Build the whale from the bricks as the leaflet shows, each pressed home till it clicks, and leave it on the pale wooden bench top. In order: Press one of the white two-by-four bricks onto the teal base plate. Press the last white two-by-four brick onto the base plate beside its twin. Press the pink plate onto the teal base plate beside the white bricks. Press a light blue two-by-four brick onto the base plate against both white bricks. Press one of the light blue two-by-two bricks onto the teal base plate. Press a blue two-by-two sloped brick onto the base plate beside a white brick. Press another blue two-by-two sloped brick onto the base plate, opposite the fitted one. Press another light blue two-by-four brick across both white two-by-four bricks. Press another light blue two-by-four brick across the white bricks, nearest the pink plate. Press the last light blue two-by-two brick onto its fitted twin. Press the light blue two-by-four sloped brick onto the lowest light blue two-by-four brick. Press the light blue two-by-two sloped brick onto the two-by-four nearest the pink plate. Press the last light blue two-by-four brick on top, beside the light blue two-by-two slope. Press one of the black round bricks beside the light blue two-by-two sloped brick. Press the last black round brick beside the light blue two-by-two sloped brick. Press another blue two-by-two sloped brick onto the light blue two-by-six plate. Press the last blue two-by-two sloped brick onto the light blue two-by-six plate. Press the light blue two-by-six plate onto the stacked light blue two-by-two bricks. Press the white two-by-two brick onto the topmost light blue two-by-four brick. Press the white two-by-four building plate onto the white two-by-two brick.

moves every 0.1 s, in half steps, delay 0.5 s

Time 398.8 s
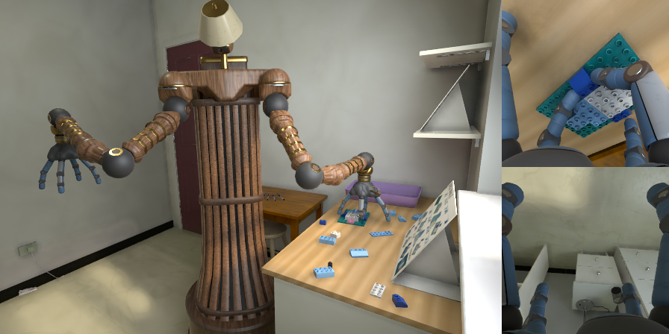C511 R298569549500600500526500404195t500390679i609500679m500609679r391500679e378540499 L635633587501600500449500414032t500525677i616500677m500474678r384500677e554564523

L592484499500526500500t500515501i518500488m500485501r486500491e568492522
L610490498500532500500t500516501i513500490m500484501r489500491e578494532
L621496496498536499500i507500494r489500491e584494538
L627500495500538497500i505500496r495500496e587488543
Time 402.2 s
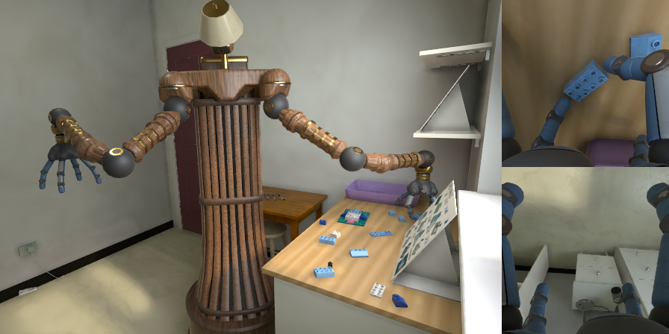C511 R299569549500600500526500404195t500390679i609500679m500609679r391500679e378540499 L705634583500600500404500470075t500547679i646500658m500453679r354500658e607554552

Lt500495500m500506500
Lt500495500m500506500
Lt500495500m500506500
Lt500496498m500508497r501500500
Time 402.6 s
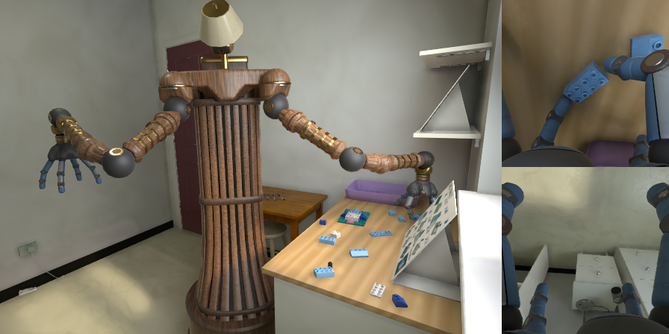C511 R299569549500600500526500404195t500390679i609500679m500609679r391500679e378540499 L705634583500600500404500470072t500546679i646500658m500455679r354500658e606554552

L499498502t500487494i496500503m500521490r504500504
Lt500478490i493500506m500533483r508500506
Lt500475488i492500506m500534482r508500506
Li492500506r508500506
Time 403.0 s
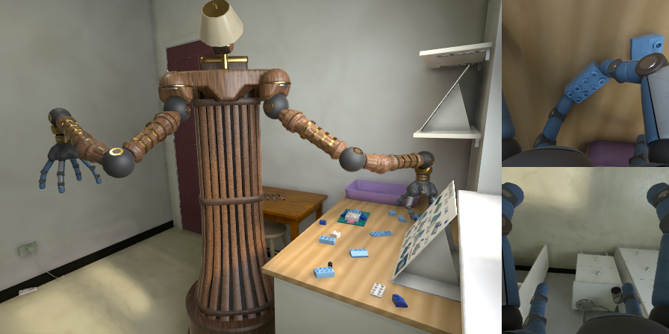C511 R299569549500600500526500404195t500390679i609500679m500609679r391500679e378540499 L705634583500600500404500470060t500540679i646500658m500460680r354500658e606554552

Li492500506r508500506
Li492500505r508500505
Li492500505m499534482r508500505
Li492500505r508500505
L499496502i492500505r508500505
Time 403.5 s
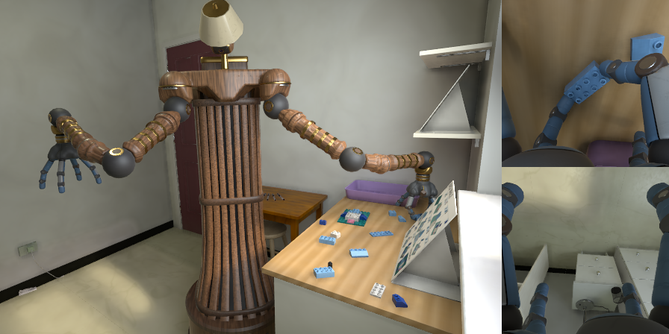C511 R299569549500600500526500404195t500390679i609500679m500609679r391500679e378540499 L705634583500600500404500470057t500539678i637500664m501462678r363500665e606554552

L499488502i491500505r509500505
L496478502i491500504r508500504
L480470503499504502500
L462466505499510502500i495500502r504500502
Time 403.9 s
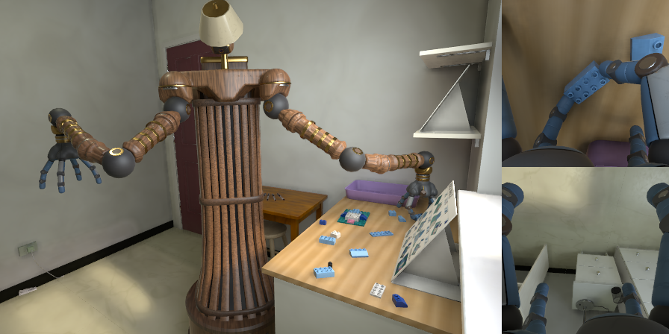C511 R299569549500600500526500404195t500390679i609500679m500609679r391500679e378540499 L705634583500600500404500470057t500539678i629500670m500462678r372500670e606554552

L438466507500518500500e455518463
L417470509500526500500e438530460
L396478511500532500500e421546466
L382486514500534503500e410558475
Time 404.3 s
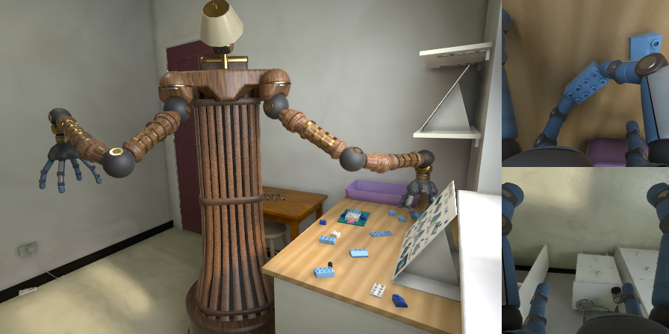C511 R299569549500600500526500404195t500390679i609500679m500609679r391500679e378540499 L704631583500600500404500471057t500539678i619500675m500462678r381500676e605554550

L376490515500536503500e407560482
L378494516500538503500e413532467
L378498516500538503500e424492441
L377502513500536503500e429476434
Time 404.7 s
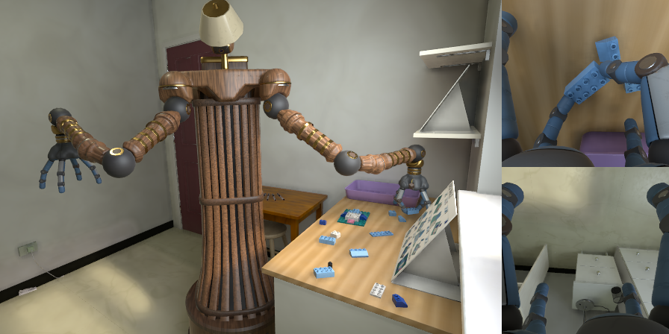C511 R299569549500600500526500404195t500390679i609500679m500609679r391500679e378539499 L690625585501600500401501487057t500539678i616500677m500462678r384500677e592561542

L377506513501536506500e429478441
L382508514501536506500e429484454
L397508513502530504500e437486464
L416510511502524504500m501534483e441498480
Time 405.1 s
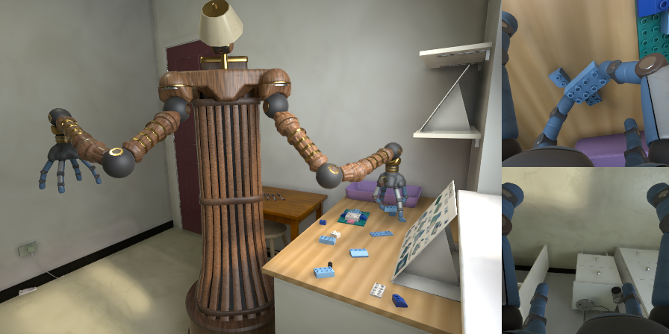C511 R298569549500600500526500404195t500390679i609500679m500609679r391500679e378539499 L660623588502600500402502518057t500539678i616500677m500462678r384500677e572568534

L443510508499516504500
L467508505499510504500
L486506502500506503500
hold
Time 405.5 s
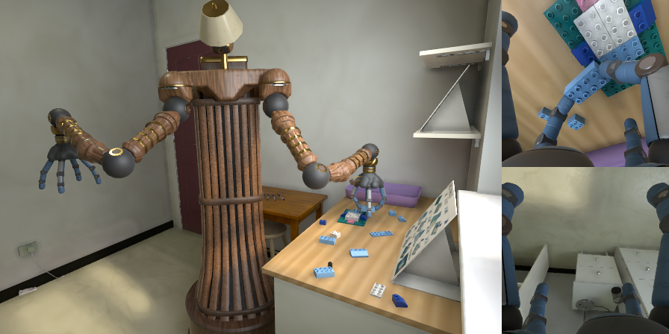C511 R298569548500600500526500404195t500390679i609500679m500609679r391500679e378540499 L637624591502600499409502541057t500539678i616500677m500462678r384500677e556564524

hold
hold
hold
hold
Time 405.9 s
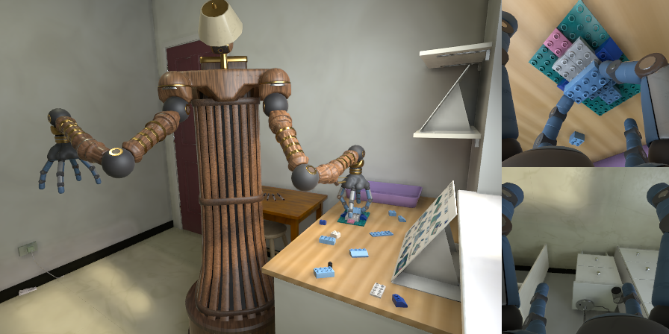C511 R298569549500600500526500404195t500390679i609500679m500609679r391500679e378539499 L626625592501600500414501551057t500539678i616500677m501462678r384500677e549566524

L502502501
hold
hold
hold
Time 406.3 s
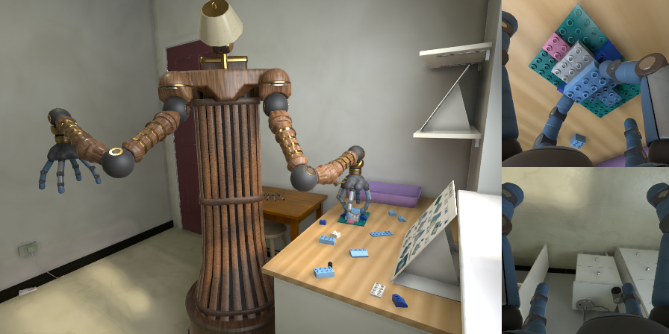C511 R298569549500600500526500404195t500390679i609500679m500609679r391500679e378539499 L626626592500600500414500551057t500539678i616500677m501462678r384500677e549566524

L502504504500498500500
L502506504
L500506503
L502506501
L502510501m498534483
L500512503
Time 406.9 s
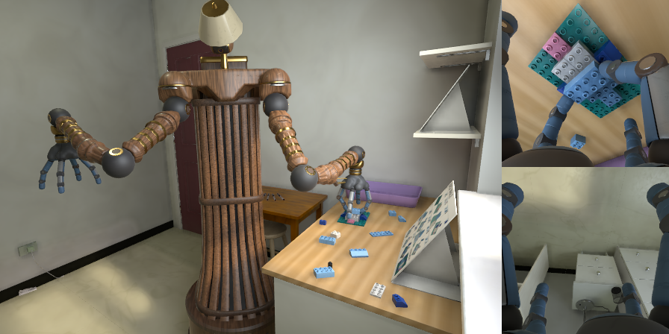C511 R298569549500600500526500404195t500390679i609500679m500609679r391500679e378539499 L626626592500600500414500551057t500539678i616500677m501462678r384500677e549566524

L500514503
L500520503
L502522501
L502522501m499535482
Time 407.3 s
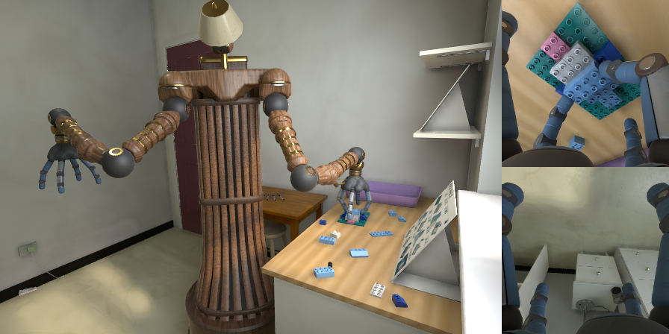C511 R298569549500600500526500404195t500390679i609500679m500609679r391500679e378539499 L626628592500600500414500551057t500539678i616500677m501462678r384500677e549567524

hold
hold
hold
L502512501t500488496m500519493
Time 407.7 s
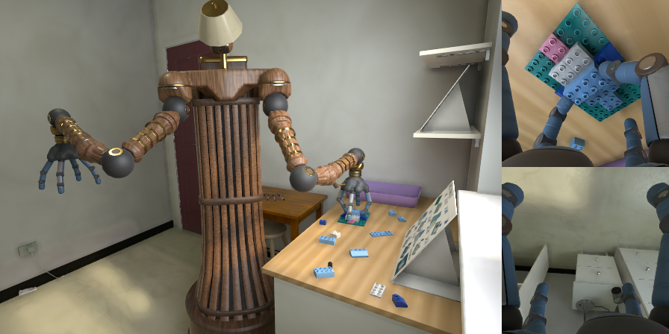C511 R298569549500600500526500404195t500390679i609500679m500609679r391500679e378539499 L626629592500600500414500551057t500538678i616500677m501462678r384500677e549567525

L500506503t500499500m500500501
L500504503t500501500m500499500
L500502503t500501500m500499500
L502500501t500502500m500499500
L502498501t500502500m500498500
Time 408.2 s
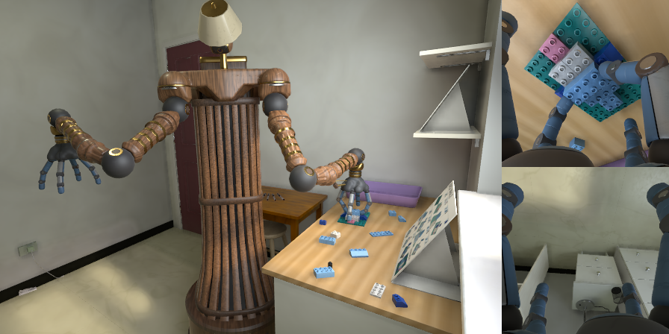C511 R298569549500600500526500404195t500390679i609500679m500609679r391500679e379540499 L626629592500600500414500551057t500538677i616500677m501462678r384500677e549567525

L500490503t500504500m500497500
L497482500
L491478489t500502500i511500494m500497500r489500494e492484484
L479476475t500502500i520500489m499496500r483500491
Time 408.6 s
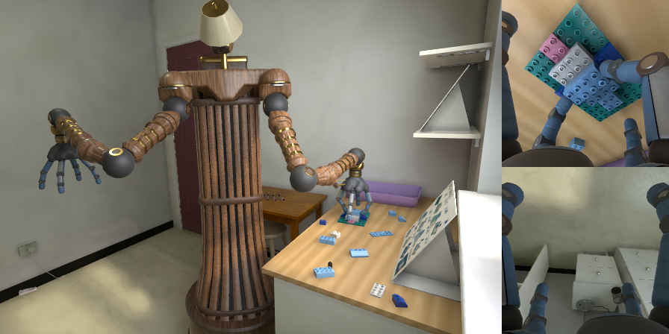C511 R298569548500600500526500404195t500390679i609500679m500609679r391500679e378539499 L626628592500600500414500551062t500541678i616500677m501459678r384500677e549567525

L462480453r480500488
L448486435t500502501i515500491r484500489
L435492419i512500491r486500490
L427496410499498502500t500501501i510500492r490500492e384450463
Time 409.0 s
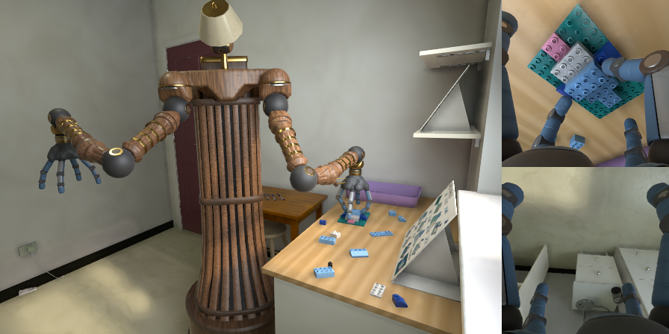C511 R298569549500600500526500404195t500390679i609500679m500609679r391500679e378539499 L625625591500600500414500551068t500544678i617500676m501457678r383500676e548566523

L424498406e380442468
L426504408e378442479
L426508408
L426512408i501500499r499500499
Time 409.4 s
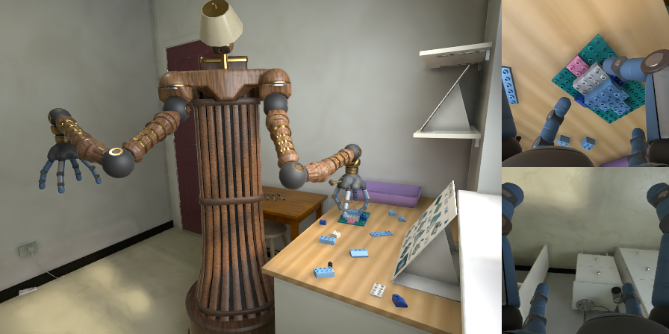C511 R298569549500600500526500404195t500390679i609500679m500609679r391500679e378539499 L614622577501600500414501551074t500547679i639500663m500453678r361500663e531560516

L426516408
L429516410
L438516421
L449516437499498502500e440460511
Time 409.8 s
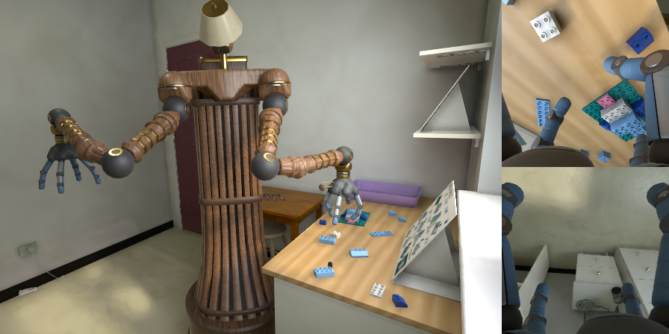C511 R298569548500600500526500404195t500390679i609500679m500609679r391500679e378539499 L595623553501600500413501550074t500547679i645500658m500453678r355500658e504547512

L467512457
L480508476
L493506490
hold
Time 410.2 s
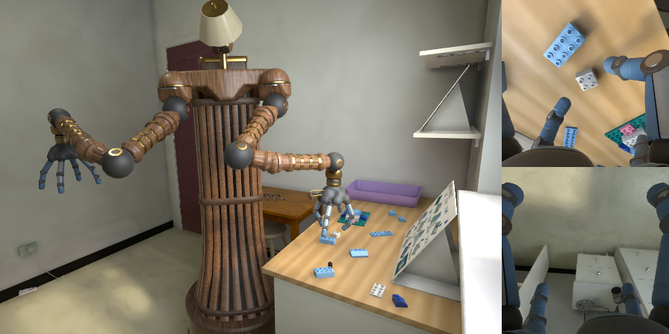C511 R298569549500600500526500404195t500390679i609500679m500609679r391500679e378539499 L581626537500600500413500550074t500547679i646500658m500453678r354500658e481537515

hold
hold
hold
hold
